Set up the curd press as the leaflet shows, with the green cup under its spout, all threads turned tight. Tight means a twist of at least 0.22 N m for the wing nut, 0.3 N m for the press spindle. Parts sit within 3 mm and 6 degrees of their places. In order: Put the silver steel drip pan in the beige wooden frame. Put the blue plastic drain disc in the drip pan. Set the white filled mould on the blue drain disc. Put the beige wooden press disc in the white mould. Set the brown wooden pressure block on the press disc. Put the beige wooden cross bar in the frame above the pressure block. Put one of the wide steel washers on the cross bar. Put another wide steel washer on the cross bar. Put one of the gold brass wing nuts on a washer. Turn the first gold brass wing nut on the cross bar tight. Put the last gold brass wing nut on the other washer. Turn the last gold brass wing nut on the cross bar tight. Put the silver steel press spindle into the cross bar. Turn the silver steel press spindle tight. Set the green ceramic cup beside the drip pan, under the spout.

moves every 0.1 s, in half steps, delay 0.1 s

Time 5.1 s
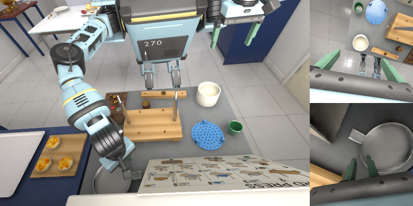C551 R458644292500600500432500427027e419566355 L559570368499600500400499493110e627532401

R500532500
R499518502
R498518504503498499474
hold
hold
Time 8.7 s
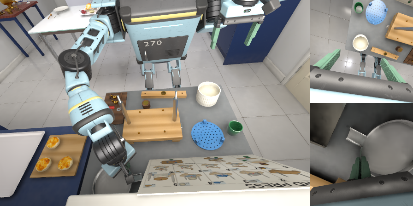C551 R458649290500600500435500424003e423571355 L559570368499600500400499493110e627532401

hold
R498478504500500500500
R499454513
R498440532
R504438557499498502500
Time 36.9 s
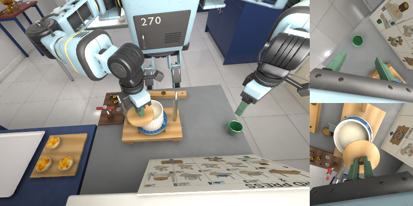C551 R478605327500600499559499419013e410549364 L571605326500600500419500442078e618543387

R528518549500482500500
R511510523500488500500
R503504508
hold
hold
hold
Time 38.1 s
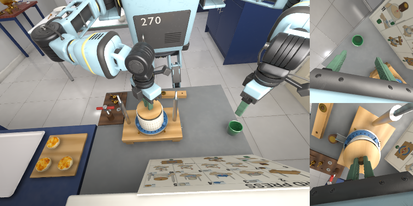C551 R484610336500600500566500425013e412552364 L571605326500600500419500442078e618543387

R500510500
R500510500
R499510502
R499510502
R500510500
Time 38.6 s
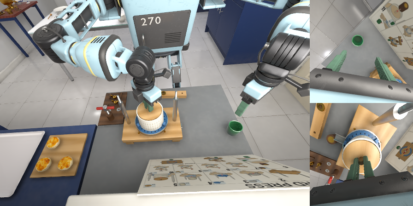C551 R484613336500600500566500425013e412554364 L571605326500600500419500442078e618543387

R500510500
R500510500
R500508500500500500515
R500504500
hold
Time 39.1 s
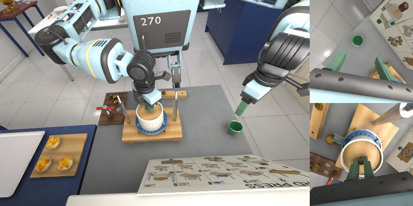C551 R484615336500600500566500425013e412555364 L571605326500600500419500442078e618543387

hold
hold
hold
R500480500
R499460502500498500500
R499456515498488499500
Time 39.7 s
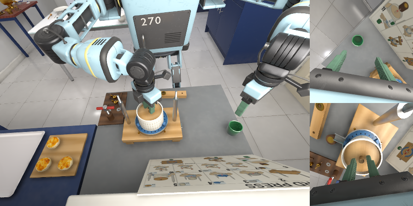C551 R484613336500600500566500425028e412554364 L571605326500600500419500442078e618543387

R498468532500476500536
R495486557500454500500
R494506579500436500500
R491524589502424501500
R490540588502418501500
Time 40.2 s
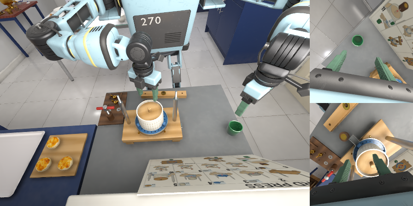C551 R483609350500600499590499457064e407551365 L571605326500600500419500442078e618543387

R488564576502418501500
R484584563503418499500e485530513
R478594552501422498500
R475594539500428500500
R477576520500446500500
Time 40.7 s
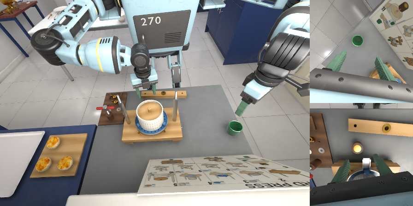C551 R478629368500600500595500532064e403559369 L571605326500600500419500442078e618543387

R482550505500466500500
R489526499500484500500
R496508500
hold
hold
R501514498
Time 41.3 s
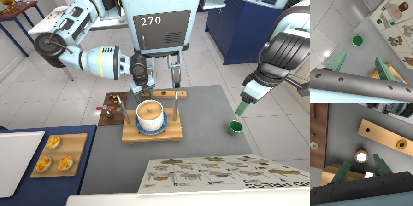C551 R475639370500600500585500552064e401563371 L571605326500600500419500442078e618543387

R502530496
R501544498
R500546500
R500532500
R500512500
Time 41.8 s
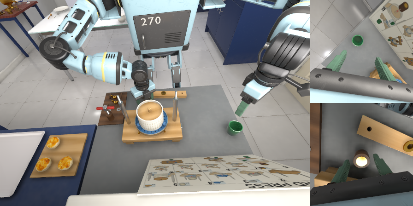C551 R475646369500600500586500552064e402568372 L571605326500600500419500442078e618543387

R500502500
R500500500500500500460
R500500500500500500460
R500500500500500500460
R500500500500500500460
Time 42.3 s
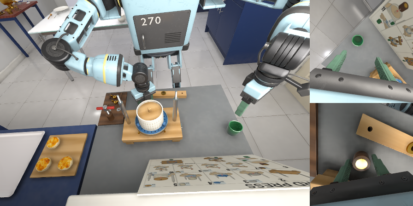C551 R475649369500600500586500552048e402569372 L571605326500600500419500442078e618543387

R500500500500500500490
R500500500500500500490
R500500500500500500490
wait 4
R499478502
R495454502500502500500
R486428502500508500500
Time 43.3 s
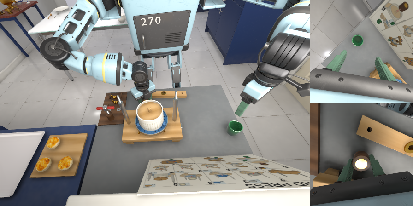C551 R475647369500600500585500552043e402568372 L571605326500600500419500442078e618543387

R481410502502514501500
R489398486500522500500
R499396469500526500500e491442491
R511398454502528501500e505442485
R518406442500530500500e517448482
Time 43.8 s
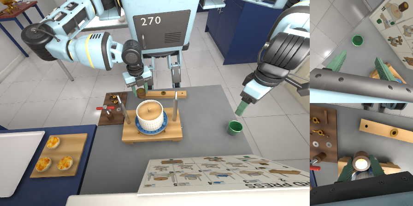C551 R473620365500600499594500535043e396555371 L571605326500600500419500442078e618543387

R526428435500528500500
R530450426500526500500
R535476412500526500500
R534498408497524501500
R528508427497518501500
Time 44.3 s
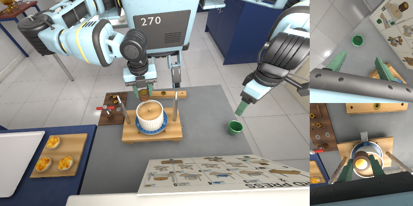C551 R480605345500600500600500510043e404546366 L571605326500600500419500442078e618543387

R519508449498512499500
R509506476498506499500
R503502493
hold
hold
R500502500
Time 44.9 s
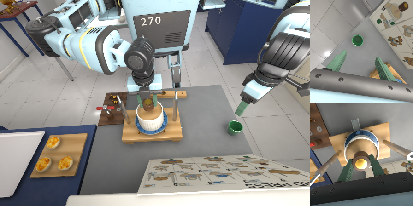C551 R484607336500600499600500502043e412547363 L571605326500600500419500442078e618543387

R500506500
R499510502
R499512502
R500512500
R501510498
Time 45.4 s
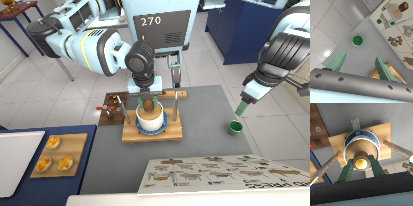C551 R484608336500600499600500502043e412548363 L571605326500600500419500442078e618543387

R500510500
R500510500498500499500
R500510500
R500510500
R500512500
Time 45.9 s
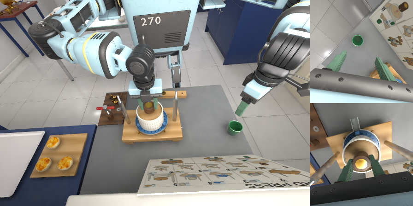C551 R484612336500600498600500502043e412550363 L571605326500600500419500442078e618543387

R500512500
R500510500500500500515
R500506500
hold
hold
